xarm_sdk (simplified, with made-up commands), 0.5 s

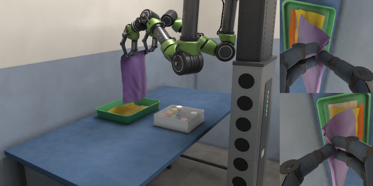R 520 -98 392, 43 0 -90, -90 5 -43, 0, tips 0 3 141, 12 16 145, -12 17 145. L 521 98 391, 43 0 -91, 90 7 42, 0, tips 0 -3 142, 12 -18 145, -12 -18 146. Base. Camera -417 1225 555, 58 -77 -26, -80 -59 -3
right.set_servo_cartesian([520.5, -97.7, 391.7, -154.6, 1.2, -92.9])
right.set_gripper_position(0)
right.move_thumb(0.0, 3.4, 141.3)
right.move_index(11.5, 15.6, 144.8)
right.move_middle(-11.5, 16.8, 145.2)
left.set_servo_cartesian([520.7, 98.3, 391.4, 154.9, 1.7, 93.9])
left.set_gripper_position(0)
left.move_thumb(0.0, -3.4, 141.6)
left.move_index(11.5, -18.0, 145.2)
left.move_middle(-11.5, -17.7, 145.6)
base.move(0.0, 0.0, 0.0)

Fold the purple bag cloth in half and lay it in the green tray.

right.set_servo_cartesian([520.5, -98.0, 391.7, -154.6, 1.2, -92.8])
right.move_thumb(0.0, 17.3, 131.8)
right.move_index(11.5, 2.5, 139.5)
right.move_middle(-11.5, 2.2, 139.9)
left.set_servo_cartesian([520.7, 98.7, 391.4, 154.9, 1.7, 93.9])
left.move_thumb(0.0, -19.1, 131.7)
left.move_index(11.5, -3.1, 139.6)
left.move_middle(-11.5, -2.1, 140.0)
base.move(-0.1, -0.1, 0.0)
